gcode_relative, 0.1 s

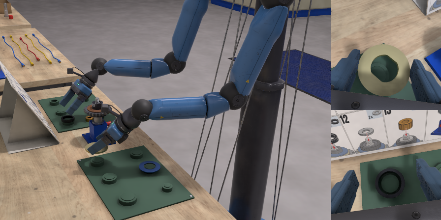R 610 -384 76, 69 -2 -72, -2 -100 0, 90. L 614 -24 74, 57 -47 -68, -65 -76 0, 78. Base. Camera 1062 1208 782, -46 -79 -40, -87 49 3

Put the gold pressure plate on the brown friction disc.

T2 G91 G1 X-5.1 Y-12.3 Z18.0 A0.0 B0.0 C-1.6 S68.0
